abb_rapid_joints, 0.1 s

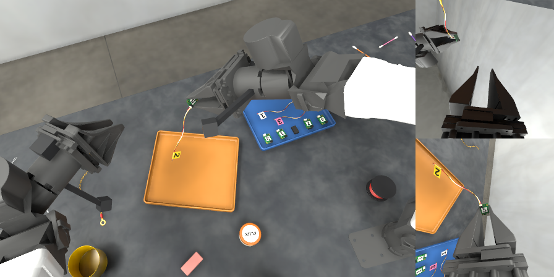R joints 40 2 113 10 83 93, 383 51 182, 54 61 -58, 49 33 81, 17. L joints -9 -34 158 -31 39 10, 360 207 186, 74 -67 -3, 65 73 -22, 26. Camera 68 95 656, 44 -9 -90, -24 -97 -2
T_ROB_R: MoveAbsJ [39.6,2.4,113.1,10.1,82.7,93.2], vmax, fine, tool0;
T_ROB_R: g_MoveTo 17.0;
T_ROB_L: MoveAbsJ [-8.7,-33.9,157.8,-31.2,39.0,10.5], vmax, fine, tool0;
T_ROB_L: g_MoveTo 25.8;

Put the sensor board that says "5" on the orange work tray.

T_ROB_R: MoveAbsJ [42.2,12.3,97.9,29.6,85.3,92.1], vmax, fine, tool0;
T_ROB_R: g_MoveTo 12.1;
T_ROB_L: MoveAbsJ [-11.5,-33.0,157.0,-31.9,34.4,10.6], vmax, fine, tool0;
